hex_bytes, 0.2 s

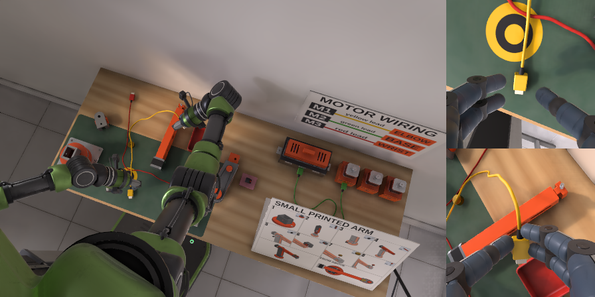R -147 1153 438, -44 88 19, 71 21 67, 10, tips 0 -15 144, 12 9 146, -12 14 147. L -341 1227 219, 1 100 -5, 100 -1 5, 30, tips 0 24 146, 12 -23 146, -12 -23 147. Base. Camera 1285, -1 96 28, 100 1 0

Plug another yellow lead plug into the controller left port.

800800800800800800FFF8008008008008008008008008008037FD800800800800C24800800800800800800800800800800800800
